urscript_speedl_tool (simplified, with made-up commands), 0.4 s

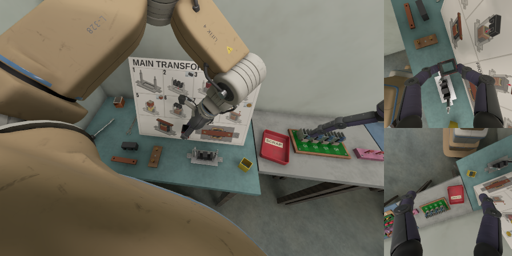R 340 270 136, 1 100 -1, -83 1 55, 126, tips 0 -74 146, 0 74 147. L -18 443 304, -41 89 17, 38 0 92, 31, tips 0 24 145, 0 -24 146. Base. Head 34 55. Camera 1498, 0 82 57, 100 0 0

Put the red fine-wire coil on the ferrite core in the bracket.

right: speedl(in_tool([0.001, -0.029, 0.004, -0.02, 0.00, 0.00]), a=5)
right: rq_move(0)
right: set_thumb([0.000, 0.000, 0.000])
right: set_index([0.000, 0.000, 0.000])
left: speedl(in_tool([-0.019, -0.005, -0.016, 0.00, 0.02, 0.00]), a=5)
left: rq_move(221)
left: set_thumb([0.000, 0.000, 0.000])
left: set_index([0.000, 0.000, 0.000])
set_base([-0.005, -0.189, -0.026])
set_head([0.00, 0.00])
